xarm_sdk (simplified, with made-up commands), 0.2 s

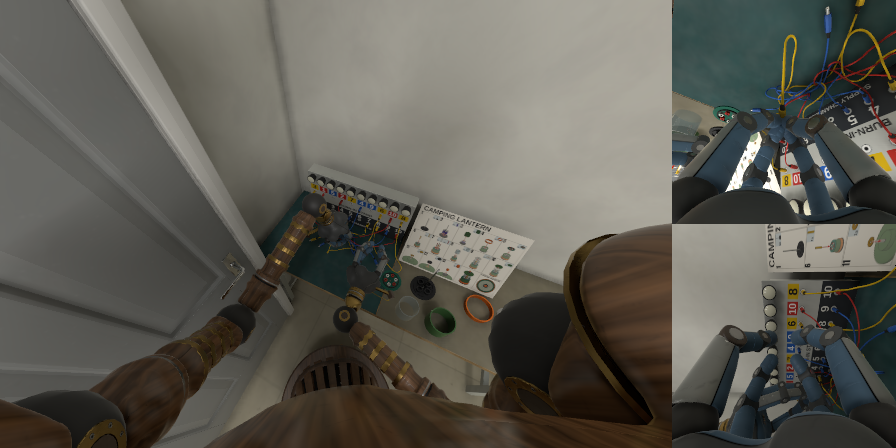R 496 -241 215, 81 -59 0, 42 57 -71, 35, tips 0 -27 179, 27 0 179, 0 28 179, -27 0 179. L 608 -142 159, 6 -39 -92, 65 71 -26, 0, tips 0 8 179, 15 -3 179, 2 -7 178, -9 -1 179. Base. Head -10 54. Camera 105 -14 983, 57 -11 -81, -18 -98 0
right.set_servo_cartesian([495.7, -241.3, 215.2, -89.9, 44.9, -126.0])
right.set_gripper_position(153)
right.move_thumb(0.0, -27.2, 179.2)
right.move_index(27.3, -0.3, 179.3)
right.move_middle(0.1, 27.6, 179.1)
right.move_ring(-26.9, 0.1, 178.7)
left.set_servo_cartesian([607.7, -142.1, 158.9, -164.3, 17.6, 142.2])
left.set_gripper_position(0)
left.move_thumb(0.0, 8.1, 178.8)
left.move_index(14.8, -3.3, 179.3)
left.move_middle(2.0, -6.8, 177.7)
left.move_ring(-9.3, -0.8, 179.1)
base.move(0.0, 0.0, 0.0)
head.move(-10.5, 54.3)

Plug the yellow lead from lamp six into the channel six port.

right.set_servo_cartesian([495.9, -241.4, 215.0, -89.9, 44.9, -126.0])
right.move_index(27.4, -0.3, 179.2)
right.move_middle(0.2, 27.7, 179.0)
right.move_ring(-27.1, 0.1, 178.7)
left.set_servo_cartesian([618.8, -142.3, 163.9, -159.5, 15.3, 150.0])
left.set_gripper_position(1)
left.move_thumb(0.0, -23.7, 153.9)
left.move_index(-30.0, 0.0, 141.3)
left.move_middle(0.0, 35.6, 140.0)
left.move_ring(35.5, 0.2, 139.2)
head.move(-10.4, 54.2)
